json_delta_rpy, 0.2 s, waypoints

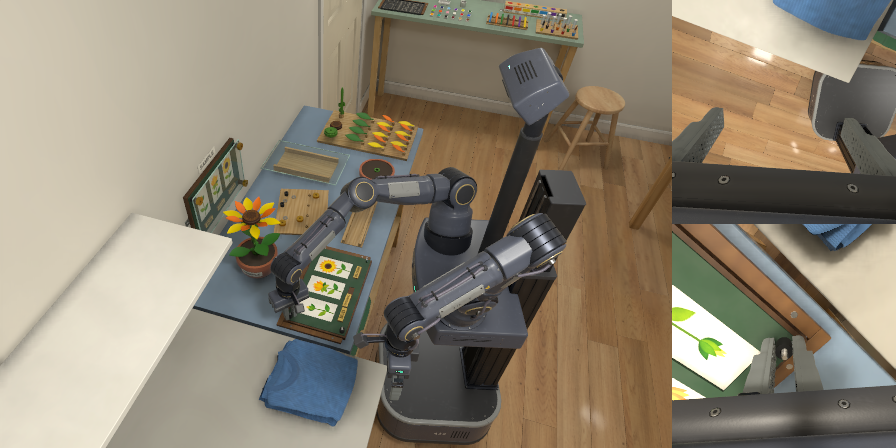R 566 153 35, 0 0 -100, 84 54 0, 15. L 282 442 253, 0 0 -100, 0 -100 0, 110. Base. Camera 418 1011 1335, 1 -69 -72, -100 -4 2

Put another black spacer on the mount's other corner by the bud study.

{"right": {"position": {"x": -0.9, "y": 0.6, "z": 0.0}, "grip": 0.23}, "left": {"position": {"x": 0.1, "y": 0.1, "z": -0.1}, "rotation": {"roll": 0.1, "pitch": -0.1, "yaw": 0.0}}}
